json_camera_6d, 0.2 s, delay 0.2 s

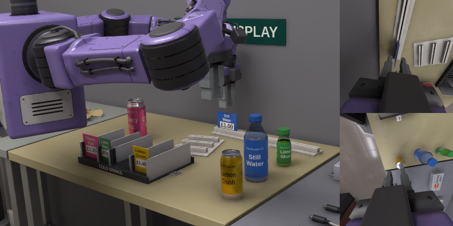R 94 -43 1135, 5 97 25, 67 -22 71, 24. L 179 -31 1620, 6 96 26, -71 22 -67, 24. Base. Camera 494, -6 -97 -25
{"right": {"position": [0.094, -0.043, 1.135], "rotation": [-0.741, -0.130, 0.659, 0.670, -0.222, 0.709], "gripper": 0.024}, "left": {"position": [0.179, -0.031, 1.620], "rotation": [0.702, 0.143, -0.697, -0.709, 0.223, -0.669], "gripper": 0.024}, "base": [0.000, 0.000, 0.000]}

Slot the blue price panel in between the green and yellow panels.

{"right": {"position": [0.094, -0.043, 1.136], "rotation": [-0.740, -0.129, 0.660, 0.670, -0.221, 0.709], "gripper": 0.024}, "left": {"position": [0.179, -0.005, 1.626], "rotation": [0.703, 0.143, -0.697, -0.709, 0.223, -0.669], "gripper": 0.024}, "base": [0.000, 0.000, 0.000]}
